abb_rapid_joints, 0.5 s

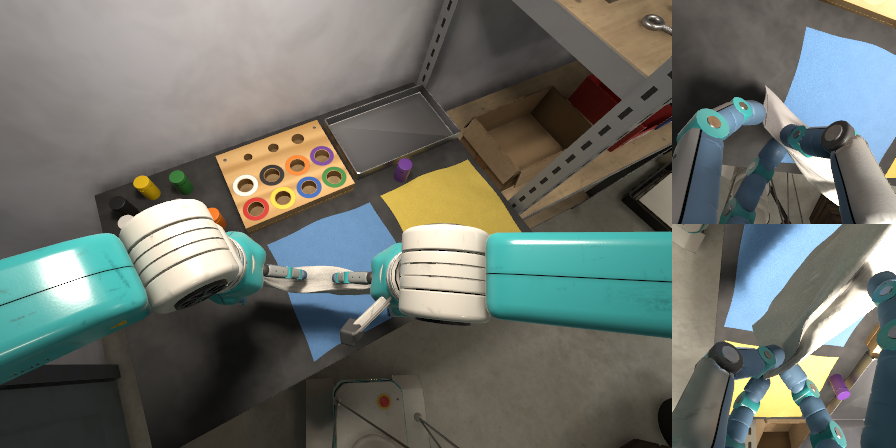R joints 135 19 -107 90 124 -60 88, 406 57 192, 21 -1 -98, 97 -8 21, 0, tips 0 -9 121, 75 0 122, 0 5 120, -24 0 124. L joints 131 73 -122 121 -72 59 56, 426 260 190, 20 -2 -98, 98 -9 20, 0, tips 0 6 120, 27 0 126, 0 -7 119, -76 0 122. Torso joints 398. Base. Camera 300 155 642, 40 -5 -91, -4 -100 4
T_ROB_R: MoveAbsJ [134.8,19.3,-107.1,90.5,123.7,-60.1,87.9], vmax, fine, tool0;
T_ROB_R: g_MoveTo 0.3;
T_ROB_R: Set_thumb [0.0,-9.1,121.2];
T_ROB_R: Set_index [74.7,0.0,121.5];
T_ROB_R: Set_middle [0.0,4.6,119.5];
T_ROB_R: Set_ring [-24.0,0.0,123.8];
T_ROB_L: MoveAbsJ [131.0,73.0,-122.4,121.3,-72.4,58.7,55.6], vmax, fine, tool0;
T_ROB_L: g_MoveTo 0.0;
T_ROB_L: Set_thumb [0.0,5.9,120.4];
T_ROB_L: Set_index [26.7,0.0,125.6];
T_ROB_L: Set_middle [0.0,-6.8,119.4];
T_ROB_L: Set_ring [-75.7,0.0,121.9];
Set_torso [398.2];
Set_base [0.0,0.0,0.0];

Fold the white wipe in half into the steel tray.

T_ROB_R: MoveAbsJ [134.8,19.4,-107.1,90.6,123.7,-60.1,88.0], vmax, fine, tool0;
T_ROB_R: g_MoveTo 0.0;
T_ROB_R: Set_thumb [0.0,-1.6,117.0];
T_ROB_R: Set_index [74.8,0.0,121.4];
T_ROB_R: Set_middle [0.0,-3.7,114.0];
T_ROB_R: Set_ring [-23.0,0.0,123.3];
T_ROB_L: MoveAbsJ [131.0,73.2,-122.3,121.4,-72.6,58.5,55.5], vmax, fine, tool0;
T_ROB_L: g_MoveTo 0.1;
T_ROB_L: Set_thumb [0.0,-1.7,116.0];
T_ROB_L: Set_index [23.3,0.0,123.8];
T_ROB_L: Set_middle [0.0,4.2,112.5];
T_ROB_L: Set_ring [-75.4,0.0,121.4];
Set_base [10.3,11.3,-18.5];
